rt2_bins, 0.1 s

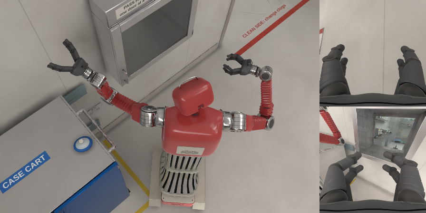R 418 -203 1276, 33 94 -10, 94 -32 11, 50, tips 18 -33 147, 18 33 146, -18 33 146, -18 -33 146. L 192 694 1577, 24 77 59, 95 -31 2, 126, tips 18 74 147, 18 -74 147, -18 -74 147, -18 74 147. Camera -668 158 2797, 45 2 -89, 7 -100 1

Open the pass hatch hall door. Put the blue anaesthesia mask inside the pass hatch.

0 129 146 126 124 133 130 153 128 128 128 128 128 128 128 128 128 128 128 128 121 133 122 117 125 138 0 128 128 128 128 128 128 128 128 128 128 128 128
